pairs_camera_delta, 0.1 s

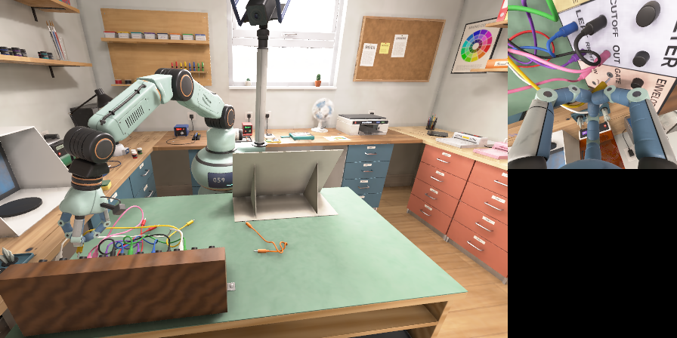R -433 183 574, -23 95 20, -59 3 -81, 1, tips 0 -9 133, 7 3 130, -7 6 134. Base. Camera 1339, 1 -93 -38

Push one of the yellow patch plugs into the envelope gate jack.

position x=+0 y=+2 z=+0 rotation rx=+0.2 ry=+0.1 rz=-0.1 grip=-1 thumb thumb_x=+0 thumb_y=+5 thumb_z=-4 index index_x=-1 index_y=-1 index_z=-1 middle middle_x=+6 middle_y=-6 middle_z=-5
